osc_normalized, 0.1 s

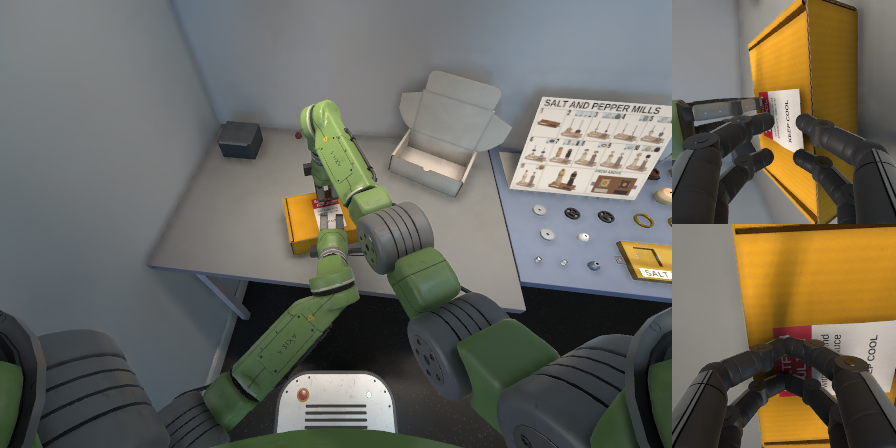R 612 29 88, 1 0 -100, -98 -21 -1, 0, tips 18 -3 145, 18 5 145, -18 5 145, -18 -4 145. L 492 11 109, 85 3 -53, -53 -1 -85, 18, tips 18 17 146, 18 -16 146, -18 -17 146, -18 17 146. Base. Head 0 57. Camera 98 1 729, 55 0 -84, 0 -100 0

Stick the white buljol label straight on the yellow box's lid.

[0.000, 0.000, 0.000, 0.000, 0.000, 0.000, 1.00, 0.000, 0.000, 0.000, 0.000, 0.000, 0.000, 0.000, 0.000, 0.000, 0.000, 0.000, 0.000, 0.000, 0.000, 0.000, 0.000, 0.000, 0.000, 0.72, 0.000, 0.000, 0.000, 0.000, 0.000, 0.000, 0.000, 0.000, 0.000, 0.000, 0.000, 0.000, 0.000, 0.000, 0.000, 0.000, 0.000]
